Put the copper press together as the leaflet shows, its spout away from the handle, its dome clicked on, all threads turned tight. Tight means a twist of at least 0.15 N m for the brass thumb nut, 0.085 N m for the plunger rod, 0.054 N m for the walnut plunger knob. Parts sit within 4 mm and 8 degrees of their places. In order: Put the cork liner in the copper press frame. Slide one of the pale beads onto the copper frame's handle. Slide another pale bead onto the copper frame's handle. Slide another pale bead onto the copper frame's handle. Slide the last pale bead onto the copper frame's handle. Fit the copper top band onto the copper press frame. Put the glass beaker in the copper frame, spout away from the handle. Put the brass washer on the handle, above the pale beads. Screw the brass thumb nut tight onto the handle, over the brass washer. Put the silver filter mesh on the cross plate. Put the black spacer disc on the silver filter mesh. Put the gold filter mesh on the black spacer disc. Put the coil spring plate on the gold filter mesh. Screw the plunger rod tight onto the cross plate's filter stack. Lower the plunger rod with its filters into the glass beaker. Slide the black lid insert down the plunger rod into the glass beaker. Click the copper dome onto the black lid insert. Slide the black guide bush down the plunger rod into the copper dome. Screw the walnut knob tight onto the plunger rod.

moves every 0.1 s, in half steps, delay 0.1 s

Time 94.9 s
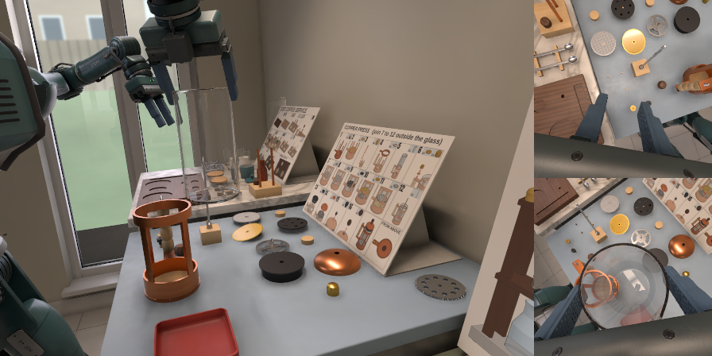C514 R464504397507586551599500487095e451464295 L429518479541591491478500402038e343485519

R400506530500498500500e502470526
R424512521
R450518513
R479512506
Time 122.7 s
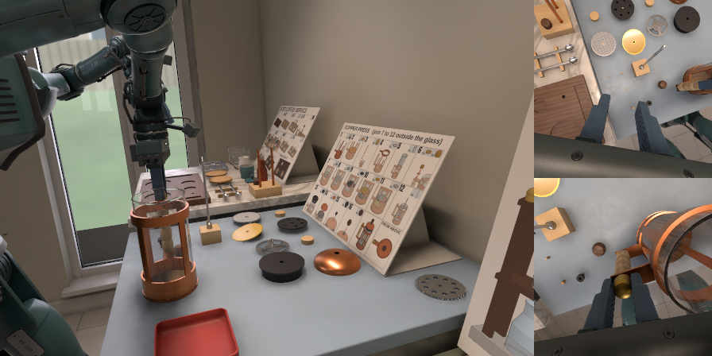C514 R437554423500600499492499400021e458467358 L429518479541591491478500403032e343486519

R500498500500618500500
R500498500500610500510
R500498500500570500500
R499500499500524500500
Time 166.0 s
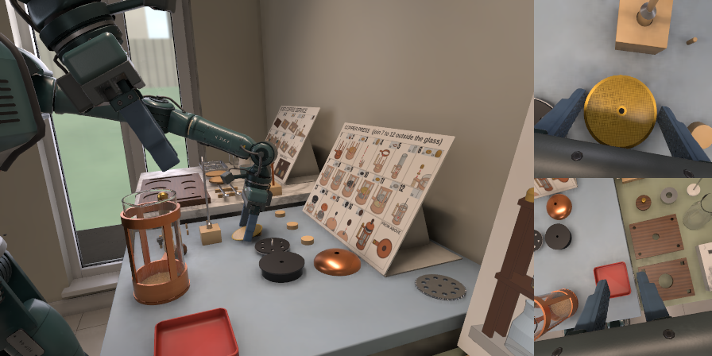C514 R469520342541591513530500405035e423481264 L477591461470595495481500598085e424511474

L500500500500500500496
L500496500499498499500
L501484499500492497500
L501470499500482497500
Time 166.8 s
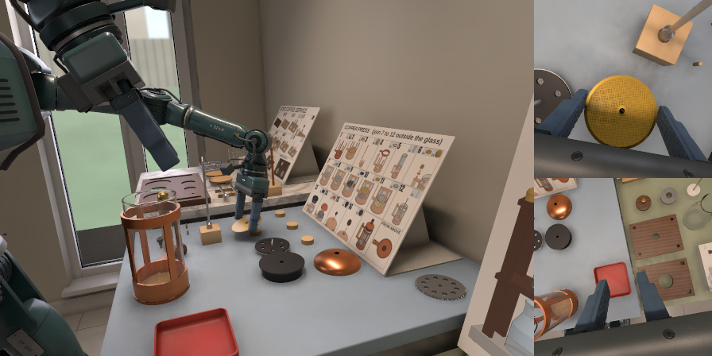C514 R469520342541591513530500405035e423481264 L478584460481597483443503582085e420506485

L523488481492432497500
L525492480490434498500
L525496480487434501500
L525500480486434502500
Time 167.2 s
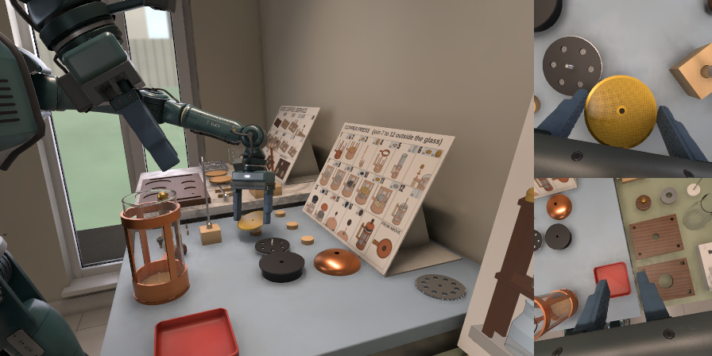C514 R469520341541591513530500405035e423481264 L484581455496595468408509538085e417507488

L525502480483434505500
L525502480481436506500
L523504481478436509500
L520508484477440510500
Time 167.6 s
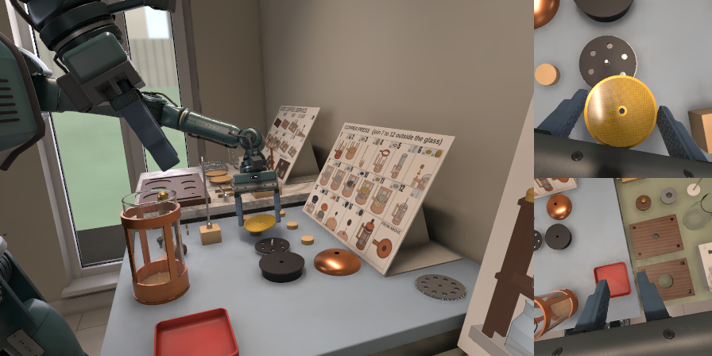C514 R469520341541591513530500405035e423481264 L490582451509589456401505489085e415510489

L515510489481454509500
L507510493487470507500
L503504497493484501500
hold
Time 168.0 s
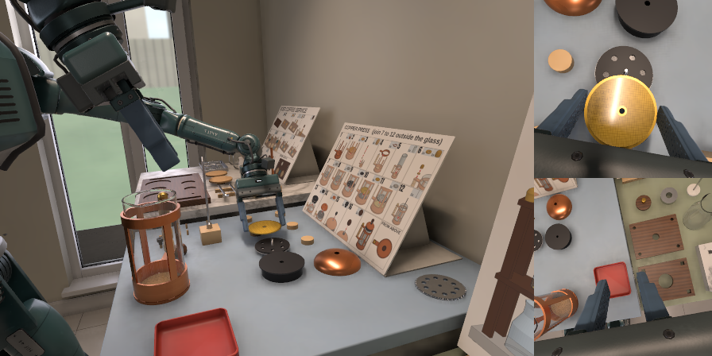C514 R469520341541591513530500405035e423481264 L491584450515586451405500470085e413513490

hold
hold
L508502479
L514506460
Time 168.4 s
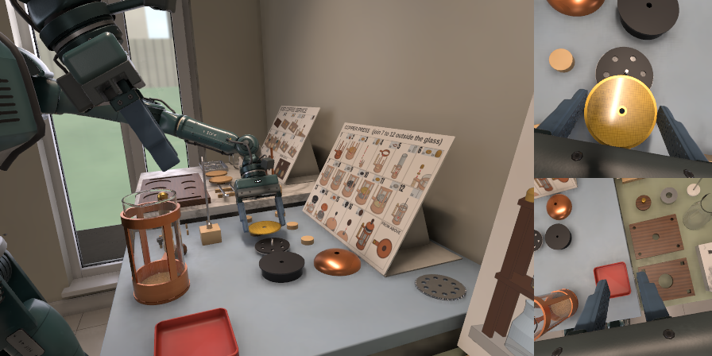C514 R469520342541591513530500405035e423481264 L492584448516585451405500470085e414513490

L518506451
L517504457
L513504467
L508504479
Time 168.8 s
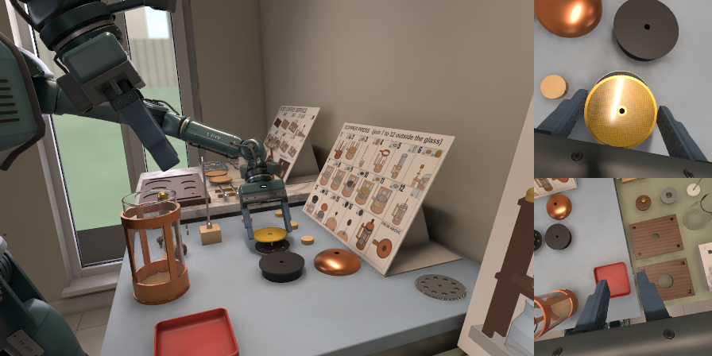C514 R469520341541591513530500405035e423481264 L495585439515586451405500470085e418514483

L503506489
L502510496
L500516500
L500518500
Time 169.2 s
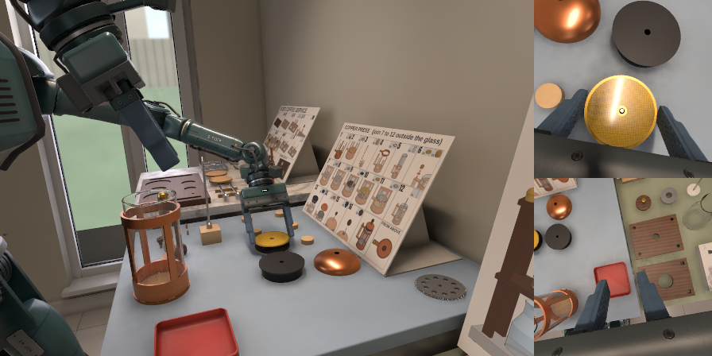C514 R469520341541591513530500405035e423481264 L496588438516586451405500470085e418515481

hold
L500504500
hold
L500500500
L500500500500500500513
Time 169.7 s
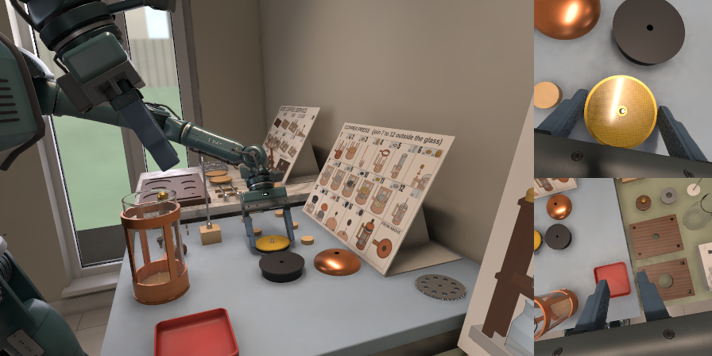C514 R469520341541591513530500405035e423481264 L496589438516586451405500470085e419516481

hold
hold
hold
L500496500
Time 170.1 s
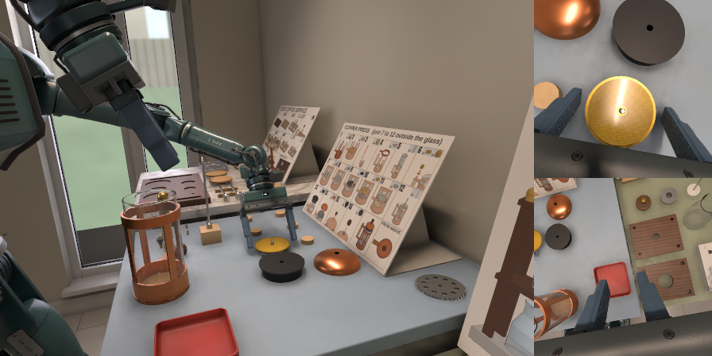C514 R469520341541591513530500405035e423481264 L496589437516586451405500470098e419516481

L500476500
L500450500e502464520
L496420498
L490402498
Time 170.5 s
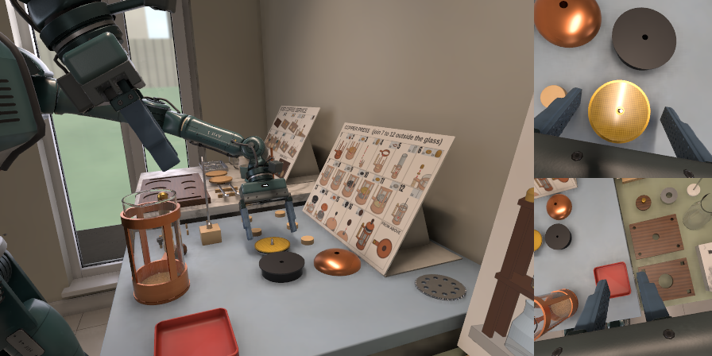C514 R469520341541591513530500405035e423481264 L495576437516586451405500470098e418509485

L486392497
L486390497
L485390495
L485392495
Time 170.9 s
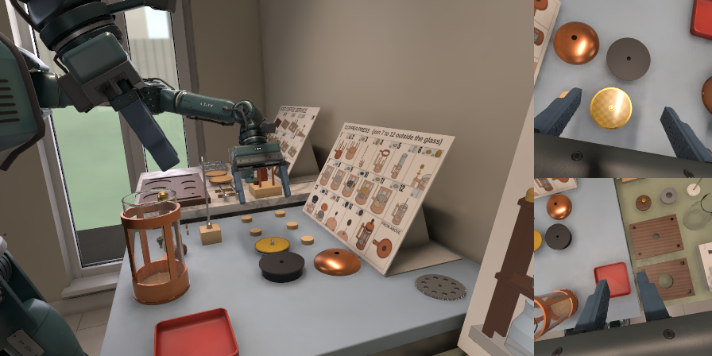C514 R469520341541591513530500405035e423481264 L492555436516586451405501470098e415497492

L485392495
L485390495
L483392496
L485392495e490440504
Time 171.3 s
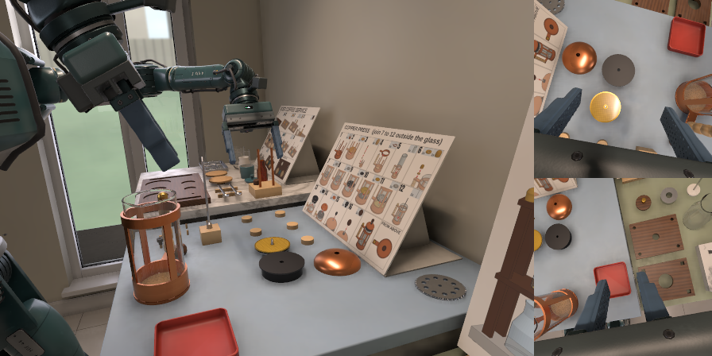C514 R469520341541591513530500405035e423481264 L488528435516585451405500470098e413486496

L485394495e492442500
L485398495501500501500
L487420495
L492444497
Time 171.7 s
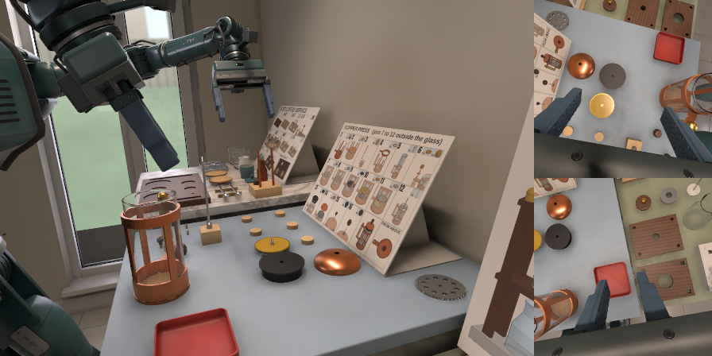C514 R469520341541591513530500405035e423481264 L485509434516586451405500470098e411475495

L497472500
L500490500
hold
hold
B504500500
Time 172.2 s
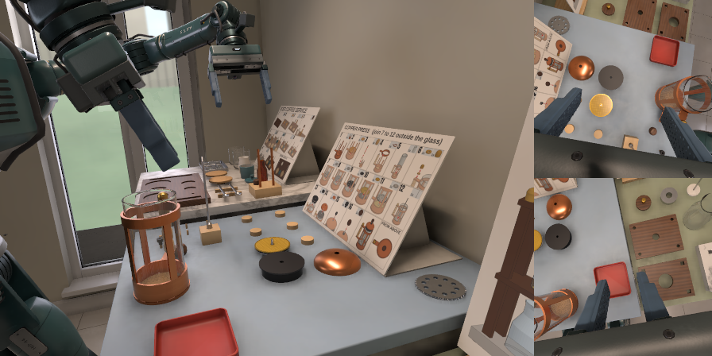C514 R469520341541591513530500405035e423481264 L485506434515586451405500470098e411473495

B515501500
B526501500
B528501500
B518501500
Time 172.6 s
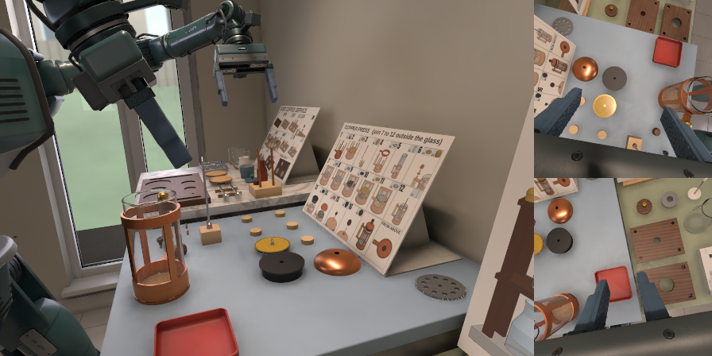C514 R476520344541590513530500405035e431481267 L492506437516586451405500470098e419473498

hold
hold
hold
hold
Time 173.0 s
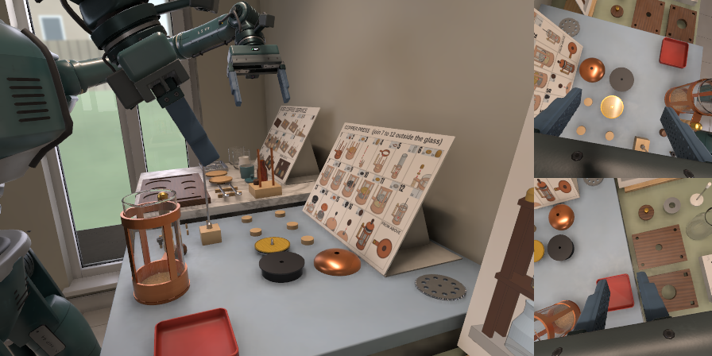C514 R478519345541590513530500405035e432481267 L494506438516586451405500470098e421473498

hold
hold
hold
R500506500 L500506500
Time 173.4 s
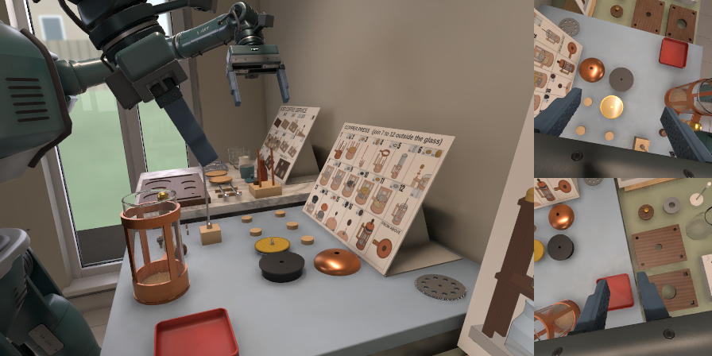C514 R478520345541590513530500405035e432481267 L494506438515586451405500470098e421473498

R500518500e500518500 L500518500e500518500
R500534500e500536500 L500534500e500536500
R500546500e500544500 L500546500e500546500
R500554500e500546500 L501552499e500546500
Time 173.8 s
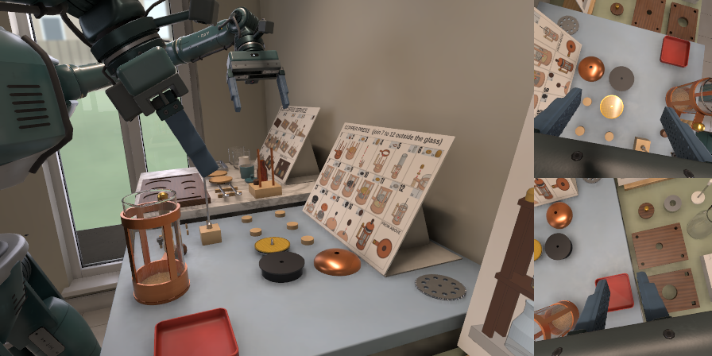C514 R478525345541591513530500405035e432488267 L494511438515586451405500470098e421480498

R500550500e500546500 L500552500e500546500
R500544500e500544500 L500546500e500546500
R500538500e500542500 L500538500e500542500
R500530500e501538501 L500528500e500534497
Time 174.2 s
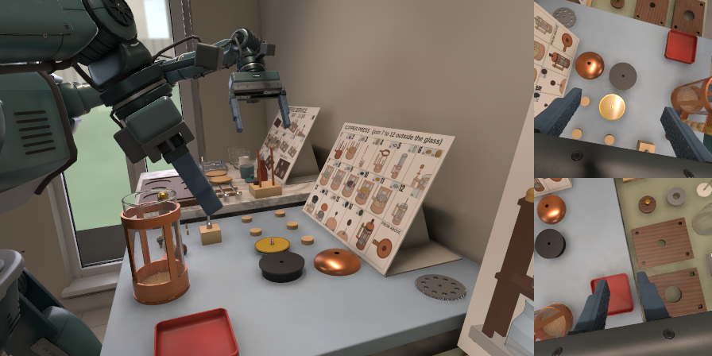C514 R478536345541591513530500405035e432497267 L495522438515586451405500470098e421489498

Re501522501 Le500520497
L500502500
hold
R500502500
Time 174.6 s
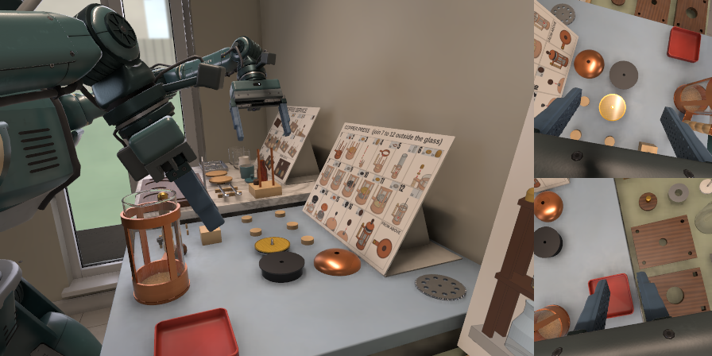C514 R479538345541590513530500405035e432500267 L495524438516586451405500470098e421492498

hold
R504502502500500500540
R521512511500498497540
R540524523503496494540
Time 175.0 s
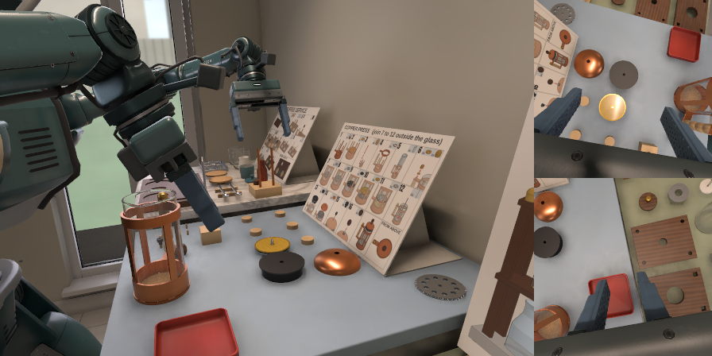C514 R480539346541590513530500405045e434499268 L494525438515586451405500470098e421492498

R562536535505496493540
R580544543506496489540
R589548546505494487500
R589548546505492487500e555484545
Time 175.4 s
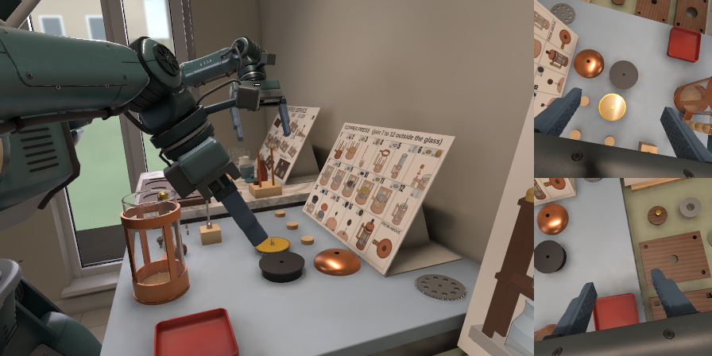C514 R494547353546587517533501406077e443496275 L495525438515586451405500470098e421492498

R590548548506494486500
R589548549506494486500
R589548549506494486500
R590548548506494486500e551510556
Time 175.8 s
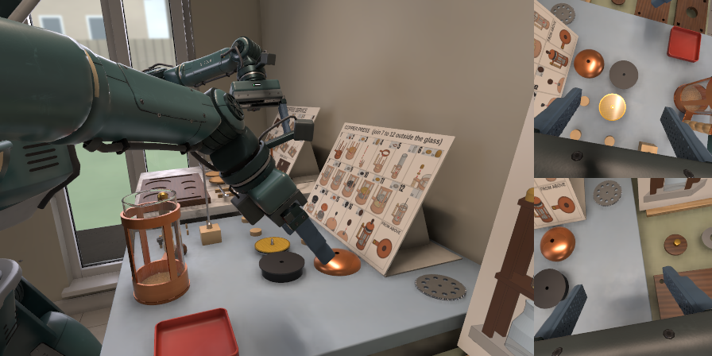C514 R516560365553581523538501408094e456496286 L495525438515586451405500470098e421492498

R590548548506494486500
R589548546506494486500
R586554546506494486500
R580556543505496487500e538536562
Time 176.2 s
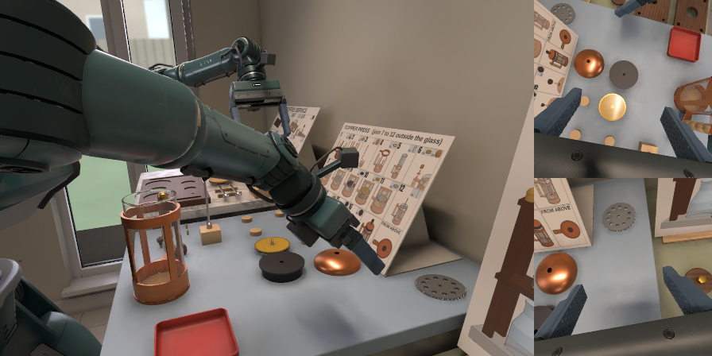C514 R532569374559576528542501409094e466501299 L495525438515586451405500470098e421492498

R567556531503496489500e530534556
R552550521503498492500
R546536515
R549520515
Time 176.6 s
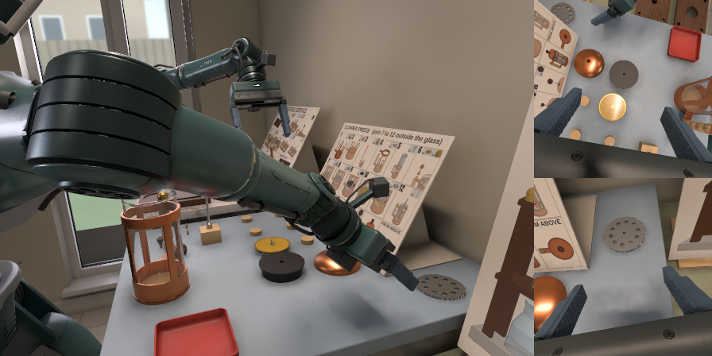C514 R546581380563571531544500410094e471508310 L495525438515586451405500470098e421492498

R549516515
R549516515
R549514515
R548514513e512516554
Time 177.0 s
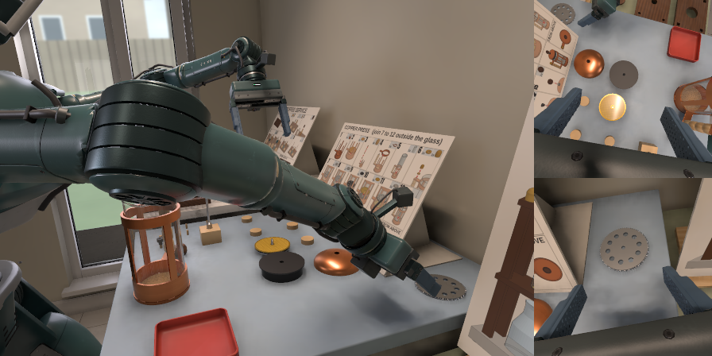C514 R558585384563571531544500410094e474512320 L495525438515586451405500470098e421492498

R545514513e508518553
R538512512e504524543
R520508506e502516523
R507500502e500506506
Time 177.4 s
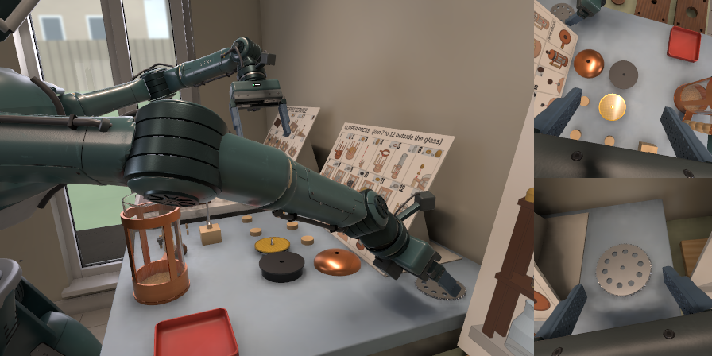C514 R565588386563571531544500410094e475516329 L495525438515586451405500470098e421492498

Re501496504
hold
hold
R517500509
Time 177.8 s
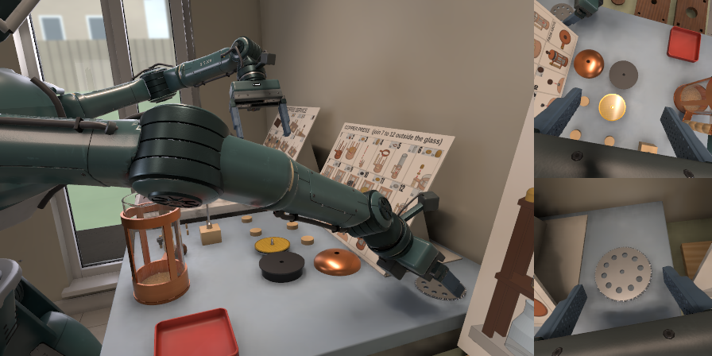C514 R565587386563571531544500410094e476515329 L495525438515586451405500470098e421492498

R532502517
R532514517
R525522512
R514530506
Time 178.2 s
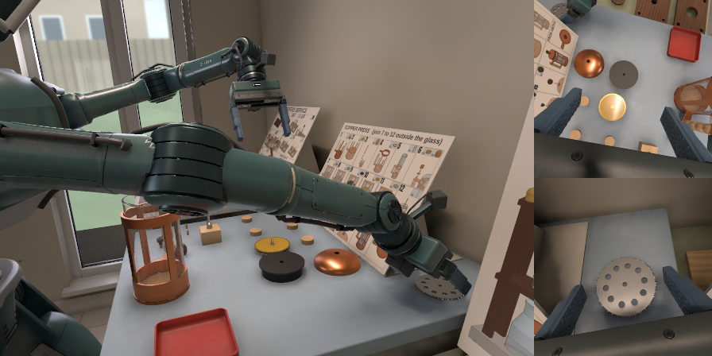C514 R571589389563571531544500410094e475524339 L495525438515586451405500470098e421492498

R504530502
R501518499
R500510500500498500484
hold
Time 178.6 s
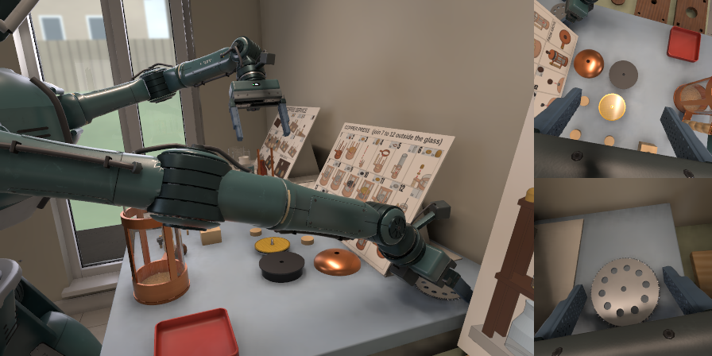C514 R572592390564570531544500410094e474527342 L494524438516586451405500470098e421492498

hold
hold
R499510501500500503496
hold
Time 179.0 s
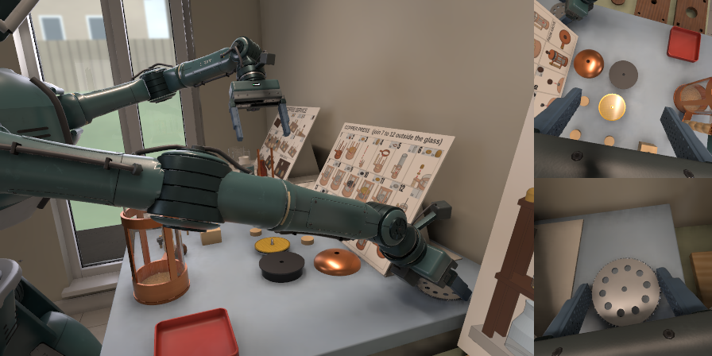C514 R573592390564570531544500410080e474528343 L494525438516586451405500470098e421492498

hold
hold
R487492501
R475478496500498500500
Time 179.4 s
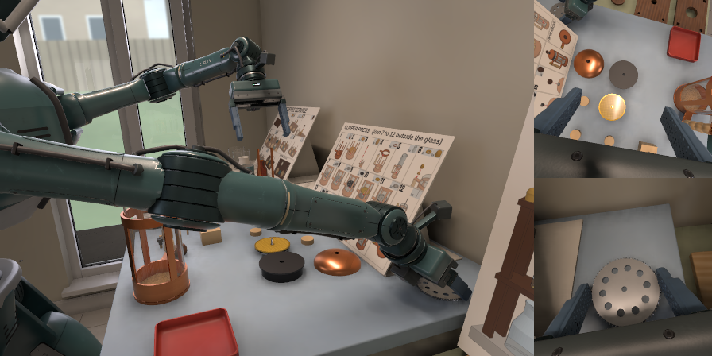C514 R572592390564571531544500410080e474526341 L494525438516586451405500470098e421492498

R461470487
R441476481500500500500e505434425
R434480479e496452422
R436480480e490464427
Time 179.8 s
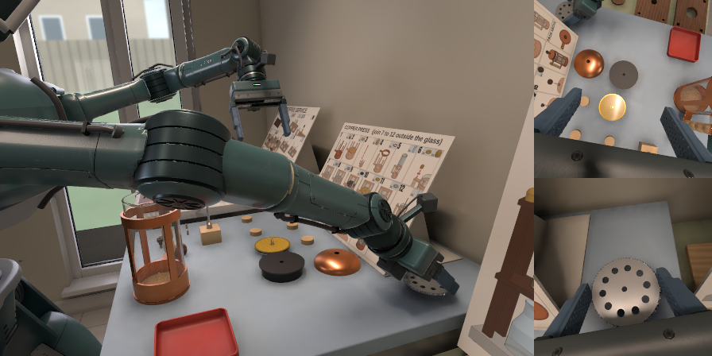C514 R561587386564571531545499411080e475513325 L495525438515586451405500470098e421492498

R437478482
R437478482
R440474482
R440474488500496500500
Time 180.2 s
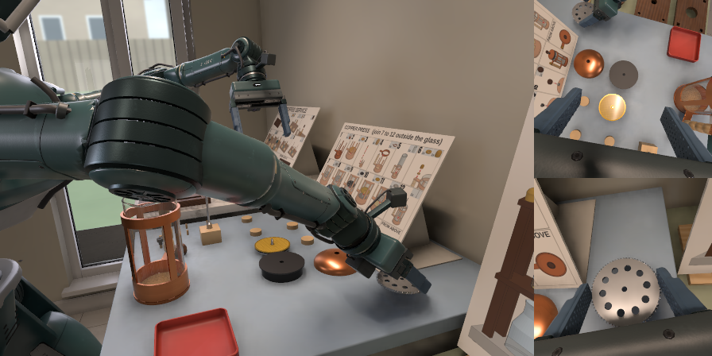C514 R547583382563571531545500410080e472509311 L495525438515586451405500470098e421492498

R435474521499484501500e490476474
R428480558498474504500e500472503
R423488579497470506500
R420496584497470503500
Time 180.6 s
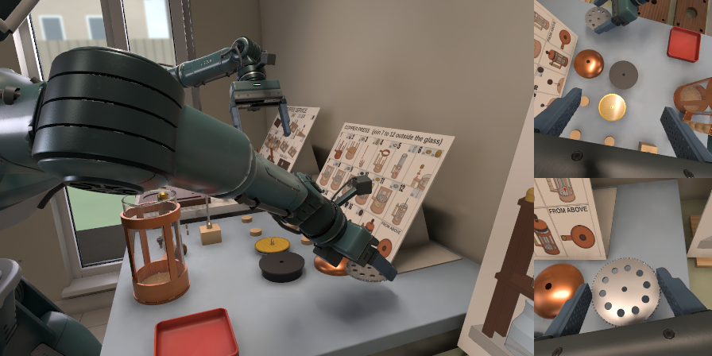C514 R534579389557572539556500417080e471504309 L494525438515586451405500470098e421492498

R420498584499470501500
R420502584499470501500e511496536 L500500500
R420500584501470501500e511496539
R420502584503470500500e511504542
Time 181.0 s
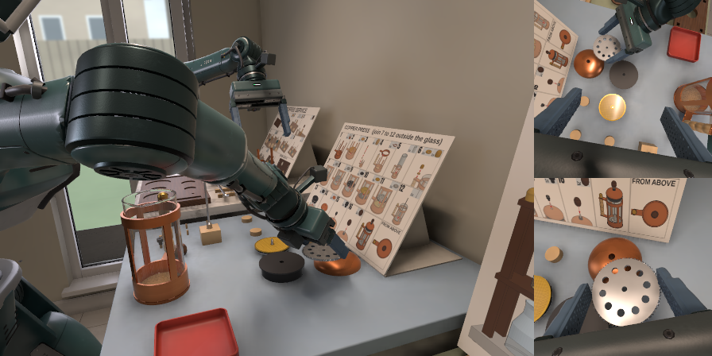C514 R514578410545573551575500434080e473504317 L495525438515586451405500470098e421492498

R420510582503470497500e511514544
R426516576504470496500e510522543
R445526556504476499500
R470528533504484499500
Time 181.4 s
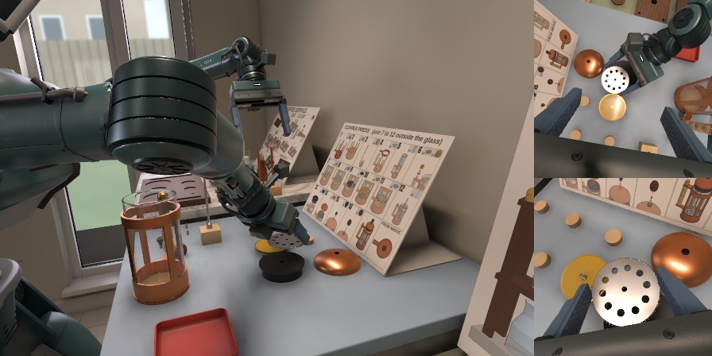C514 R500581425535571560586500450080e475508325 L495525438515586451405500470098e421492498

R488520514
R497506503500498500500
hold
hold
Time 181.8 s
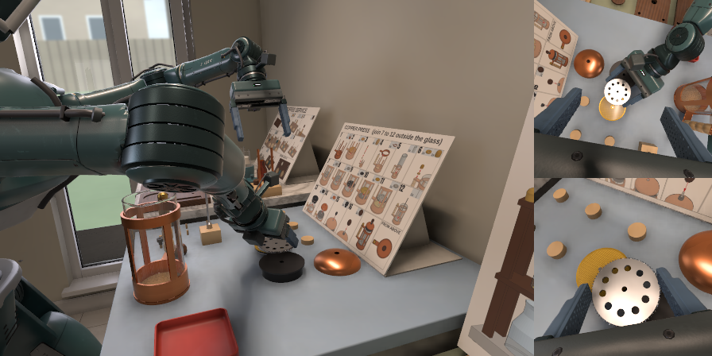C514 R497584428532571563589500454080e475510326 L495525438515586451405500470098e421492498

R496502520
R491502538
R488502546e504506545
R490502542e503504541 Le503504500
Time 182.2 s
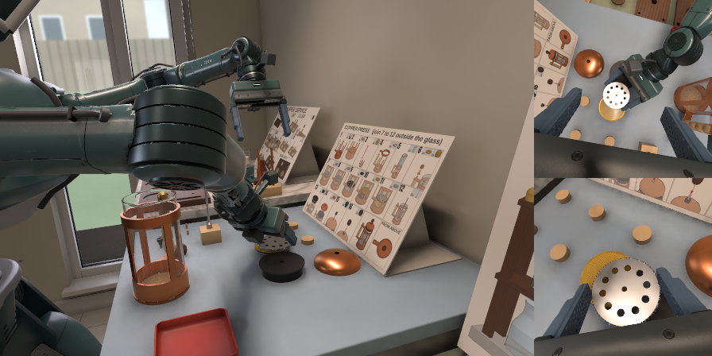C514 R496585433532571563589500454080e476511332 L495525438515586451405500470098e421492498

R494500532e500506530
R495500521e501502521
R498508510e501508510 Le497496500
R498512504e500512506
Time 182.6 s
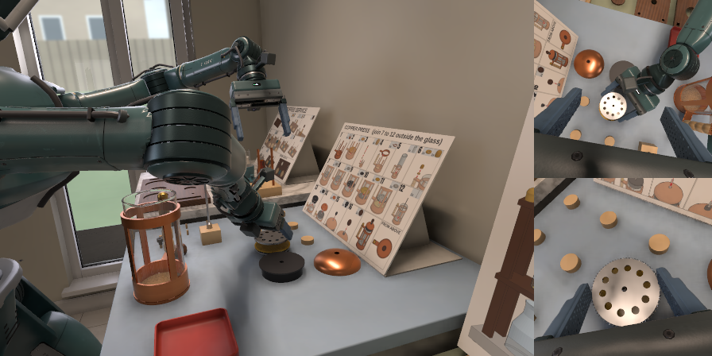C514 R494586439532571563589500454080e476513337 L495525438515586451405500470098e421493498

R500516500e499514499
R499524499e499520501
R501514499e499510499
Re500504500
